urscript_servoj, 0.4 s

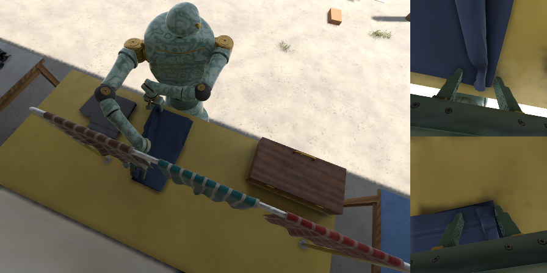R joints 106 30 -118 71 -135 68 -113, 716 -293 36, 50 -28 -82, -49 -87 0, 58. L joints 96 -24 -99 88 115 -101 114, 290 -184 29, 1 0 -100, -49 -87 -1, 58. Torso joints 233. Base. Camera 962 -16 1073, -39 11 -92, 12 99 6
servoj([1.8571, 0.5214, -2.0596, 1.2361, -2.3499, 1.1806, -1.9712]) # right
rq_move(121) # right
servoj([1.6794, -0.4109, -1.7338, 1.5380, 2.0068, -1.7542, 1.9977]) # left
rq_move(120) # left
set_torso([0.233])
set_base([0.000, 0.000, 0.0000])

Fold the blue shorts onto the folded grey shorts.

servoj([1.8813, 0.5316, -2.0608, 1.2597, -2.3441, 1.1988, -1.9808]) # right
rq_move(93) # right
servoj([1.7036, -0.4043, -1.7166, 1.5470, 2.0330, -1.7646, 2.0004]) # left
rq_move(92) # left
